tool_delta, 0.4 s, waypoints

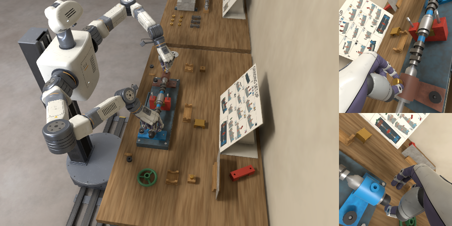R -86 999 822, -1 100 -6, 99 0 -14, 43, tips 15 18 125, 23 76 125, 6 75 125, -10 41 66, -21 39 60. L -25 998 1258, 2 100 -1, -60 2 80, 2, tips 16 -35 124, 16 -60 125, 6 -45 63, -11 -43 56, -22 -42 51. Base. Camera 1145, 0 74 68, 100 0 0

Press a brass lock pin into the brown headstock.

R500501500500500500499t500500500i500500500m500500500r500500500l500500499 L498499512500503500498t505463480i508537480m500500500r500500499l500500500 B500500500
